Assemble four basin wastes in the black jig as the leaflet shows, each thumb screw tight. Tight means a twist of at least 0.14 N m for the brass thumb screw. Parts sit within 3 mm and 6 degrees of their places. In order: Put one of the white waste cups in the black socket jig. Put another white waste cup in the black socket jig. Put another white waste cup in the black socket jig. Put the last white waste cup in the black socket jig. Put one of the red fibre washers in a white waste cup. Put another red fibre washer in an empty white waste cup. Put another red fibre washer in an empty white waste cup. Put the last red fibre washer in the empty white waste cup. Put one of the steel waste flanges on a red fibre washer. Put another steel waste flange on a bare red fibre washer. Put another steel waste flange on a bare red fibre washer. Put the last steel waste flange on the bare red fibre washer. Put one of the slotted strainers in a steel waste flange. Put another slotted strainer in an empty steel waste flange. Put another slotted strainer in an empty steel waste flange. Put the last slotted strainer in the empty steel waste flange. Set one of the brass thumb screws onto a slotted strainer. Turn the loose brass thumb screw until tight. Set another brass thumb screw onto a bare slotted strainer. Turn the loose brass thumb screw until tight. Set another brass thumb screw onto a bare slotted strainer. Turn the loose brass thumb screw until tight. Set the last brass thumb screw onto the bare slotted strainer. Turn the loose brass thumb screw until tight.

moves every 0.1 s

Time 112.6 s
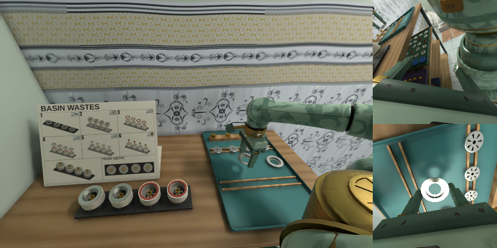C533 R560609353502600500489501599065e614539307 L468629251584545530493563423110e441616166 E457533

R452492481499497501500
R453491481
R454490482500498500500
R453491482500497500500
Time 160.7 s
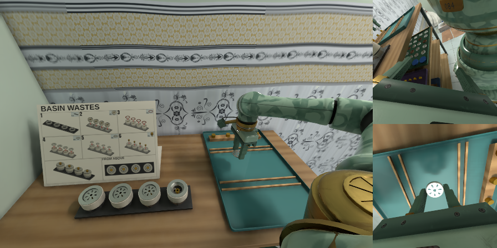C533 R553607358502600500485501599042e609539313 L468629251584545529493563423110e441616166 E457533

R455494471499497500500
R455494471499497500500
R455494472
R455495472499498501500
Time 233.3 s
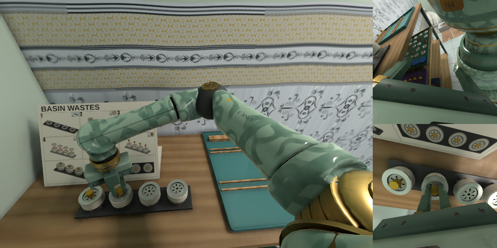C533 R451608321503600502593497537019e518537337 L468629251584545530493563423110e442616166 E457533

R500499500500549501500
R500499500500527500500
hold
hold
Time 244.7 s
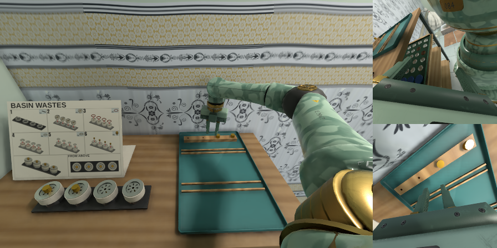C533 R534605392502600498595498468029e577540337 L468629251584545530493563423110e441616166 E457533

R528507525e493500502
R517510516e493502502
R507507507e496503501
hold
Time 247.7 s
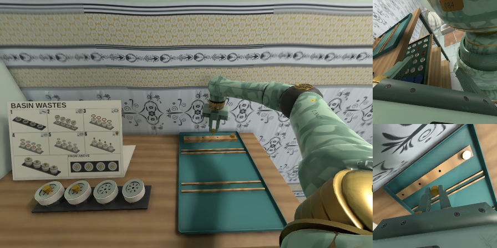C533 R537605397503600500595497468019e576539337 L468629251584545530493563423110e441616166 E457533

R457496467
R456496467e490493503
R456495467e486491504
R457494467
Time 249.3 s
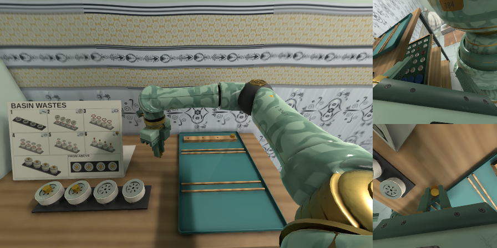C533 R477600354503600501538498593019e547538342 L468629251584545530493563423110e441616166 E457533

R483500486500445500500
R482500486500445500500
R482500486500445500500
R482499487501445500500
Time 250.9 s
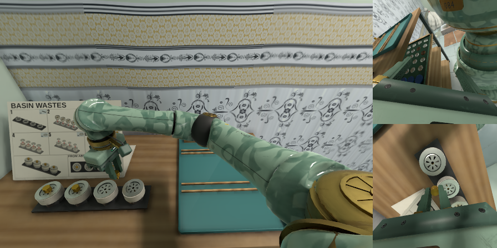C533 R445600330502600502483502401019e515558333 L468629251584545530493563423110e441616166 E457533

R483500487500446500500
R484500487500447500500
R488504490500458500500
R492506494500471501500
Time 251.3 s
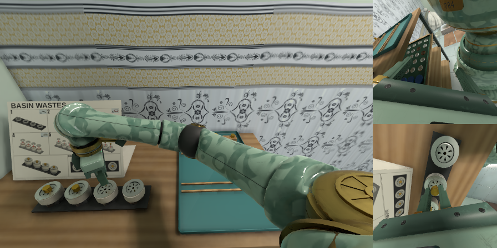C533 R438601325503600502555500416019e507563327 L468629251584545530493563423110e442616166 E457533

R497505497500485501500
R500501499500495500500
hold
hold
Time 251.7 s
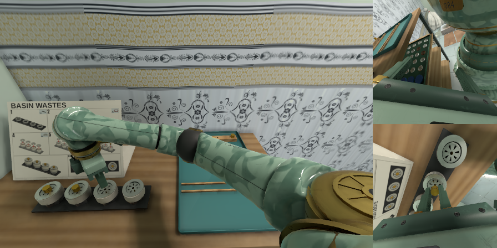C533 R437602324502600502566500425019e507565326 L468629251584545530493563423110e442616166 E457533

R500500499
R500502499
R500504499
R500504500
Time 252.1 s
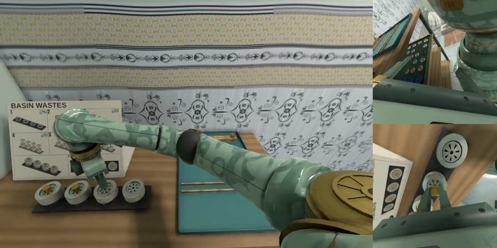C533 R437604324502600502566500425019e506565326 L468629251584545530493563423110e442616166 E457533

R500504500
R500505500
R500505500e500508497
R500505499
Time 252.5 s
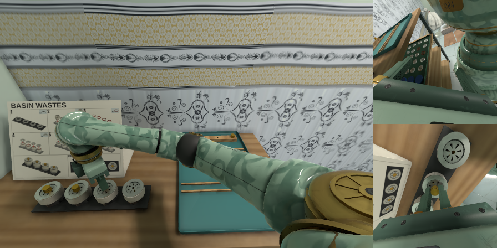C533 R437606324502600501566499425019e506567325 L468629251584545530493563423110e442615166 E457533

R501505499
R501503500
hold
R500501500
hold
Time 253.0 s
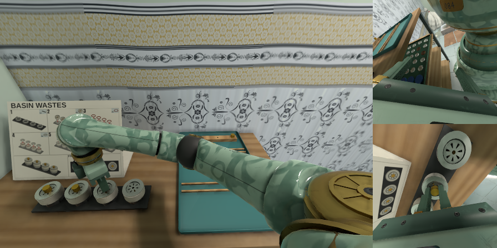C533 R437607324502600501566500425019e506569325 L468629251584545530493563423110e441616166 E457533

R500499500
hold
hold
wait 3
R500500499501524500500
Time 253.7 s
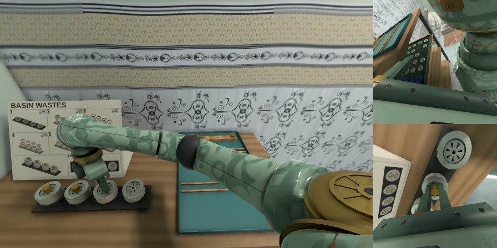C533 R437607324502600502562500422019e507569324 L468629251584545530493563423110e442616166 E457533

R500500499500549500500
R501500499500558501500
R501500499500559501500
R500500500500559500500
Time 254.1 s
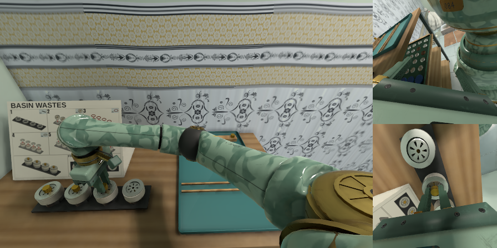C533 R437607324502600502491502400019e508564327 L468629251584545530493563423110e442616166 E457533

R500500500500559500500
R500500499500559500500
R500500499500559500500
R500500500500559500500
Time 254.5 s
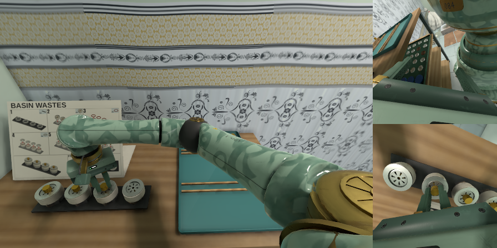C533 R437607324502600502411502455019e508559329 L468629251584545530493563423110e441616166 E457533

R500500500500558500500
R500500500500559500500
R500500500500559500500
R500500500500559500500
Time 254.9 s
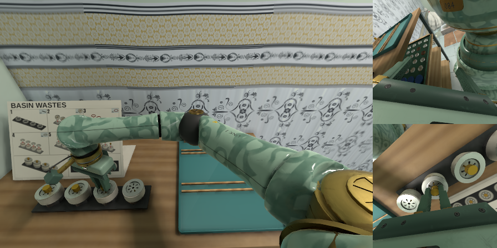C533 R437607324502600502409501541019e508553331 L468629251584545530493563423110e442616166 E457533

R501500500500559500500
R501500500500559500500
R501500500500559500500
R501500500500559500500
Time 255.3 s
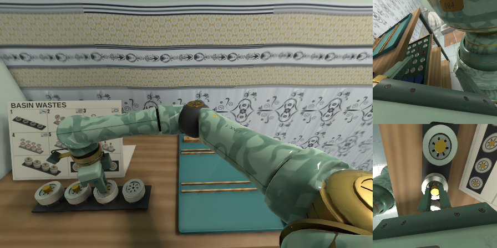C533 R437607325502600502465498594019e508548331 L468629251584545530493563423110e442616166 E457533

R501500500500559500500
R501500500499558500500
R501500499499558500500
R501500499500559500500
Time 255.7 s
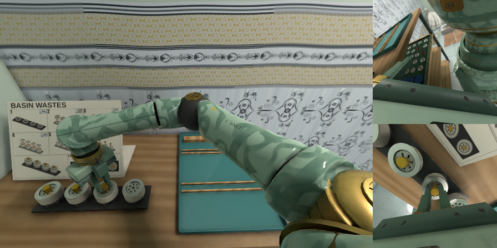C533 R437607325502600502551497586019e508542331 L468629251584545530493563423110e442616166 E457533

R501500499500559500500
R501500499499559500500
R501500499499559500500
R501500499500559500500
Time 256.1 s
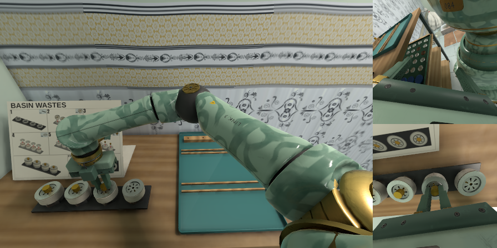C533 R437607325502600502599498514019e507536331 L468629251584545530493563423110e442616166 E457533

R501500498500554500500
R501500499500534500500
hold
hold
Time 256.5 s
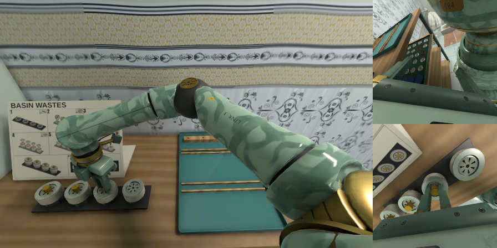C533 R437607325502600502592499462019e506533330 L468629251584545530493563423110e442616166 E457533

R500500499500500500500
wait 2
R500500499500500500510
R501500499500500500507
hold
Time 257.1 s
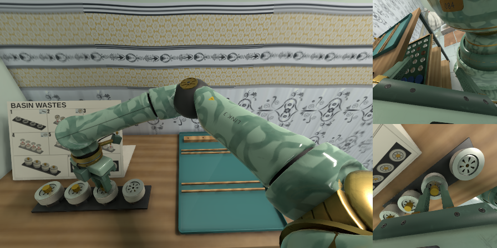C533 R438607325502600502592499462026e506533330 L468629251584545530493563423110e442616166 E457533

hold
R500499500500496500500
R500499500500475500500
R500499500500454500500
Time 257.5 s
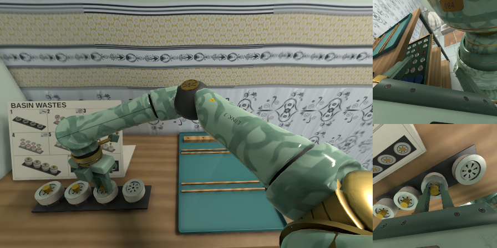C533 R438607325502600502597499477026e506534330 L468629251584545530493563423110e442616166 E457533

R500500500500444500500
R500500499500442500500
R500500500500442500500
R501500500500442499500
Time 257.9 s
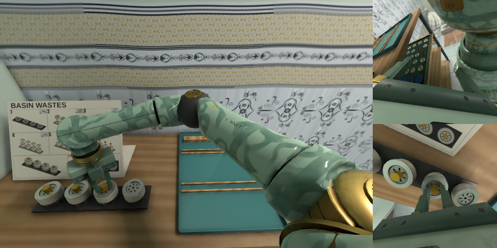C533 R437607325502600502573497568026e508540331 L468629251584545530493563423110e442616166 E457533

R501500500500442499500
R500499500500442500500
R500500500500442500500
R500500499500442500500
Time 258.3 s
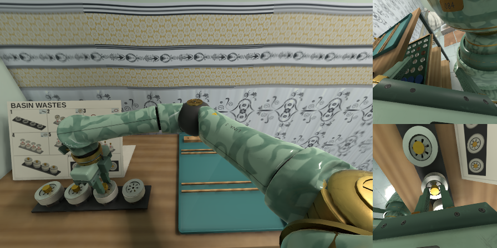C533 R437607325502600502494499600026e508546331 L468629251584545530493563423110e441616166 E457533

R500500499500442500500
R500500500501442500500
R501500500500442500500
R500499500500442500500
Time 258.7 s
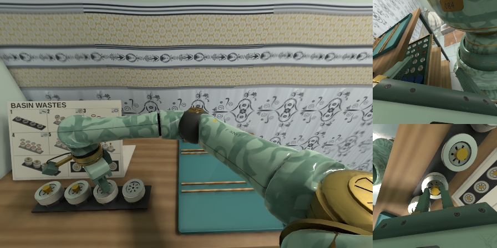C533 R437607325502600502426501567026e508552331 L468629251584545530493563423110e442616166 E457533

R500499500500442500500
R500500499500442500500
R500500499500442500500
R500500499501442500500
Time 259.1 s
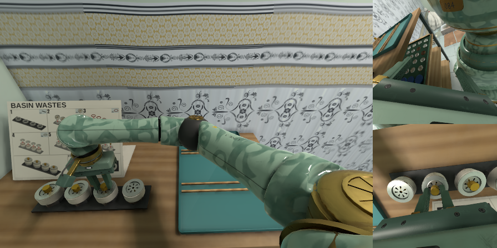C533 R437607324503600502403503475026e508557329 L468629251584545530493563423110e442616166 E457533

R501500499500442500500
R501499500500442500500
R500500501500442500500
R500500500500442500500
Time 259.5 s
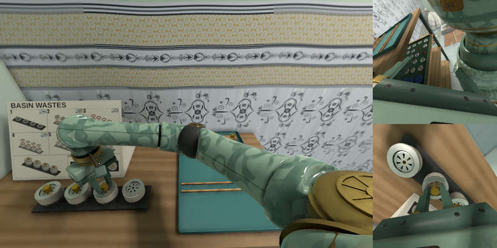C533 R437607324503600502458503409026e508562328 L468629251584545530493563423110e442616166 E457533

R500500499500442500500
R501499499500446500486
R501499500500467500500
R500500500500488500500
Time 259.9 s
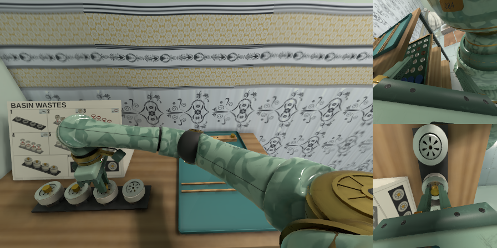C533 R437607324502600502518501402019e507566326 L468629251584545530493563423110e442616166 E457533

hold
R500500500500505500500
R500500500500525500492
R500500500501547500500
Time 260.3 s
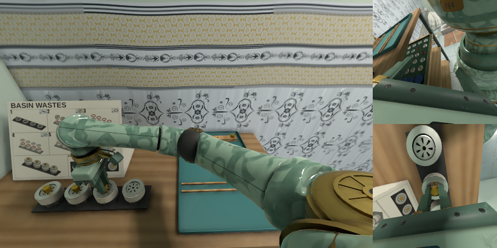C533 R437607324502600502495502400019e507565327 L468629251584545530493563423110e441616166 E457533

R501500500501556500500
R501500500500558501500
R500500500500558501500
R500500500500558500500
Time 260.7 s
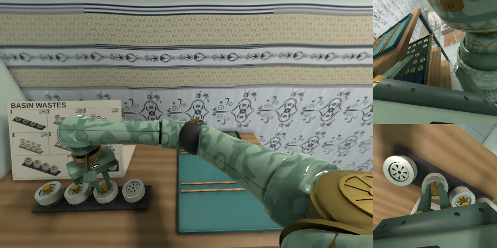C533 R437607324502600502420502441019e508560329 L468629251584545530493563423110e441616166 E457533

R500500500500558500500
R500500500500558500500
R501500500500558500500
R501500500500558500500
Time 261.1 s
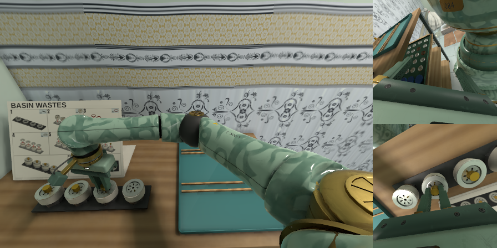C533 R437607324502600502401501514019e509554330 L468629251584545530493563423110e442616166 E457533

R501500500500558500500
R501500500500558499500
R501500500500558499500
R501500500500558500500
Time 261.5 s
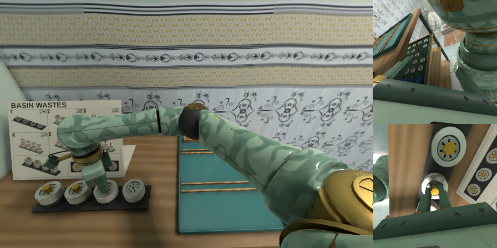C533 R437607325502600502457499590019e508549331 L468629251584545530493563423110e442616166 E457533

R501500500500558500500
R501500500500558500500
R501500499500558500500
R501500499500558500500
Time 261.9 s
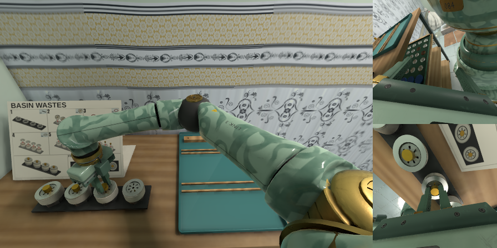C533 R437607325501600502543497590019e508544331 L468629251584545530493563423110e442616166 E457533

R501500499500558500500
R501500499499558500500
R501500499499558500500
R501500499500558500500
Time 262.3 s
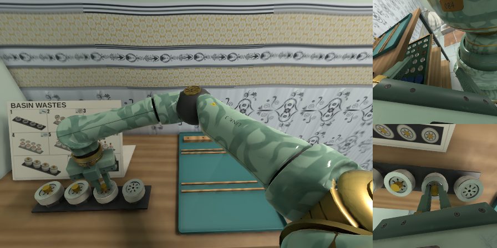C533 R437607325502600502594498535019e507538331 L468629251584545530493563423110e442616166 E457533

R501500499500558500500
R500500499500554500500
R500500499500534500500
R500500499500512500500
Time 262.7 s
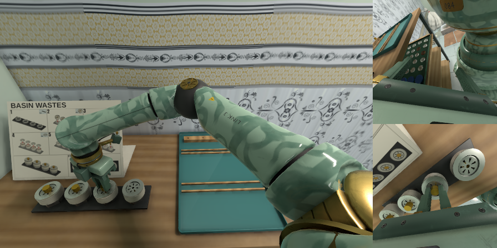C533 R437607325502600502592499462019e506533330 L468629251584545530493563423110e442616166 E457533

hold
hold
R500500499500499500510
R500500499500499500507
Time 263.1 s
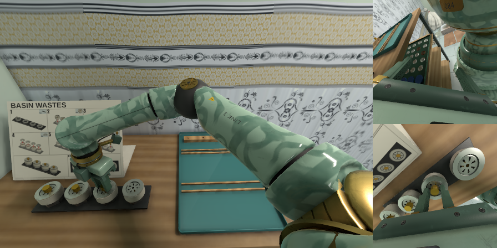C533 R437607325502600502593499462029e506533330 L468629251584545530493563423110e442616166 E457533

hold
R501500500500500500500
R501500500500487500500
R500499500500464500500
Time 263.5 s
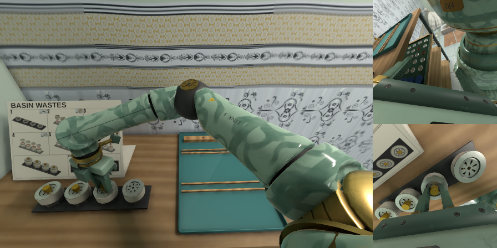C533 R437607325502600502597499477026e506534330 L468629251584545530493563423110e442616166 E457533

R500499500500448500500
R501500500500442500500
R500500500500442500500
R500500500500442500500
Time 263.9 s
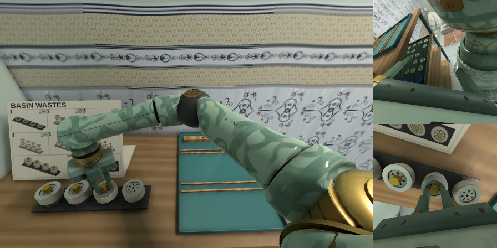C533 R437607325502600502581498559026e508540331 L468629251584545530493563423110e442616166 E457533

R500500500500442500500
R501500499500442499500
R500499500501442500500
R500499500501442500500
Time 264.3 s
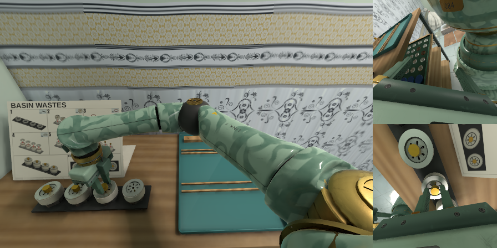C533 R437607325502600502505498600026e508546331 L468629251584545530493563423110e442616166 E457533

R501500500500442500500
R500500499500442500500
R500500500500442500500
R500500500501442500500
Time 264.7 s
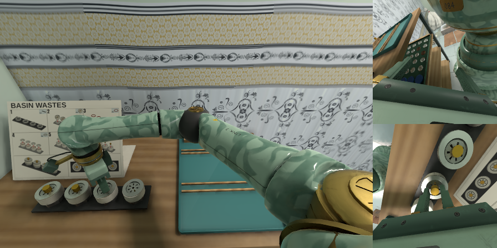C533 R437608325502600502426500567026e509551331 L468629251584545530493563423110e442616166 E457533

R500500499501442500500
R500499499500442500500
R500499500500442500500
R501500500500442500500
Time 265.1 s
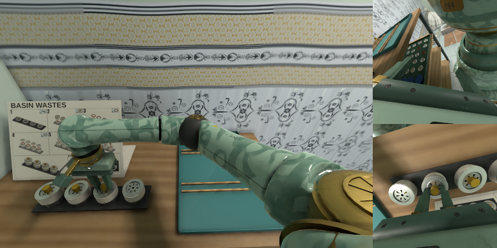C533 R437607325502600502401502486026e508557330 L468629251584545530493563423110e442616166 E457533

R501500499501442500500
R500500499501442500500
R500500500500442500500
R500500500500442500500
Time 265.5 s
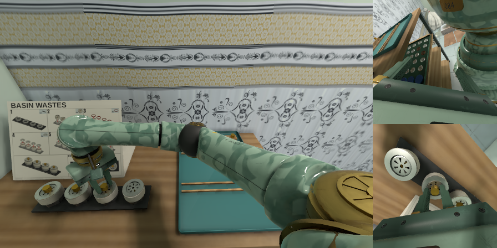C533 R437608324502600502448502414026e508561328 L468629251584545530493563423110e442616166 E457533

R501500500500442500500
R500499500500442500500
R500499499501455500486
R500500499501479500500
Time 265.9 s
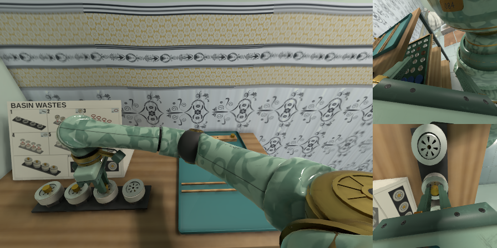C533 R437607324502600502519502402019e507566326 L468629251584545530493563423110e442616166 E457533

R501500500500495500500
hold
R500500500500514500492
R500500500500537500500
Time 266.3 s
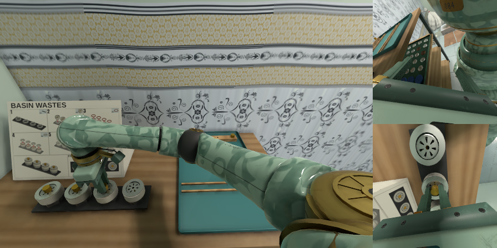C533 R437607324502600502504502400019e507565327 L468629251584545530493563423110e441616166 E457533

R500500500500553500500
R501500500500558500500
R501500500500558500500
R500500500500558500500
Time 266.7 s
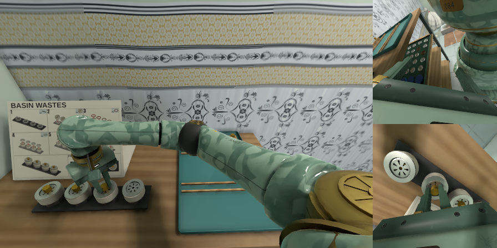C533 R437608324502600502434503425019e508560329 L468629251584545530493563423110e442616166 E457533

R500500500500558500500
R501500500500558500500
R501500500500558500500
R501500500500558500500
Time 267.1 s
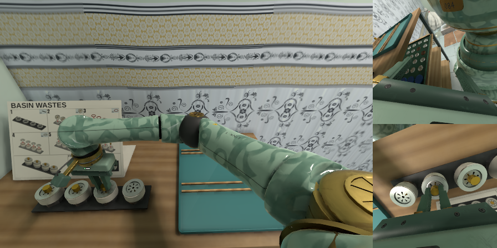C533 R437608325502600502401502514019e508555330 L468629251584545530493563423110e442616166 E457533

R501500500500558500500
R501500500500558500500
R501500500500558500500
R501500500500558500500
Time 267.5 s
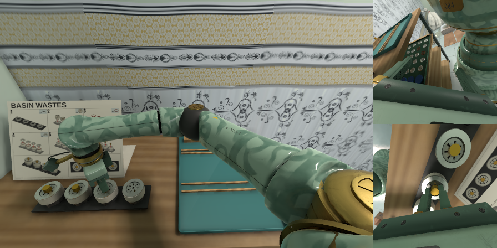C533 R437608325501600502439499579019e509550331 L468629251584545530493563423110e442616166 E457533

R501500500500558499500
R501500500500558499500
R501500499500558500500
R501500499500558500500
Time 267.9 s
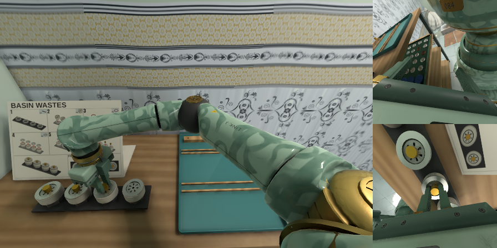C533 R437607325502600502522498597019e508544331 L468629251584545530493563423110e442616166 E457533

R501500500500558500500
R501500500500558500500
R501500499500558500500
R501500499500558500500
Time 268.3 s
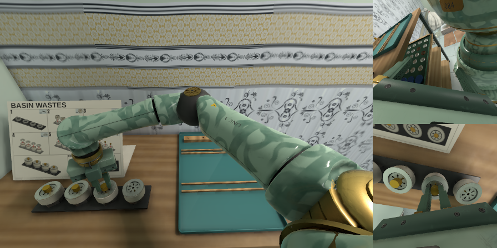C533 R437607325501600502594498534019e507539331 L468629251584545530493563423110e442616166 E457533

R500500499500558500500
R500500499500558499500
R501500500500545499500
R501500500500521500500
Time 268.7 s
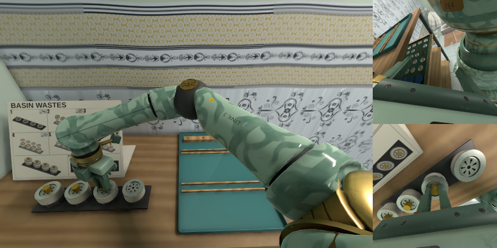C533 R437607325502600502593499463019e506533330 L468629251584545530493563423110e442616166 E457533

hold
hold
R501500499501500500510
R501500499501500500507
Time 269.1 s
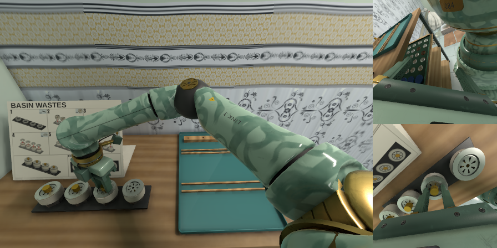C533 R438608325502600502592499462027e506533330 L468629251584545530493563423110e442616166 E457533

R500499500500496500500
R500499500500475500500
R500500500500454500500
R500500500500444500500
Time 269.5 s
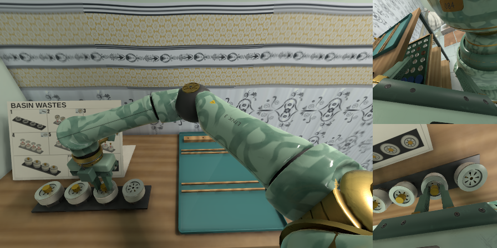C533 R437608325502600502600498508026e507536331 L468629251584545530493563423110e442616166 E457533

R500499500500442499500
R500499499500442499500
R500500499500442500500
R500500500500442500500
